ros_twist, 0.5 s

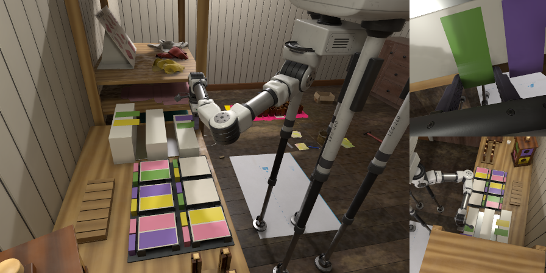R 584 -210 56, 0 -1 -100, 1 -100 1, 50. Base. Camera 753 798 659, -18 -82 -55, -98 19 4

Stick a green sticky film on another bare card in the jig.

twist: {linear: {x: -0.004, y: 0.001, z: 0.002}, angular: {x: 0.00, y: 0.00, z: 0.00}}
gripper: {position: 0.045}
cmd_vel: {linear: {x: 0.000, y: 0.000}, angular: {z: 0.000}}
